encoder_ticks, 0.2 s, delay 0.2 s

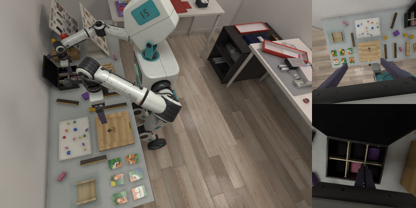R joints 89 36 -100 56 -85 80 21, 598 -329 34, 0 0 -100, -2 -100 0, 3. L joints -18 140 49 87 139 -107 35, 379 275 425, 0 0 -100, 0 -100 0, 128. Torso joints 307. Base. Camera 320 694 1121, -23 -47 -85, -95 29 10
3057,2461,906,2685,1086,2957,2283,3,1845,3647,2601,3042,3628,836,2444,128,307,0,0,2048

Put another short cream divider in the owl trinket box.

3050,2458,905,2679,1085,2952,2281,0,1844,3647,2601,3041,3628,836,2444,128,307,0,0,2048
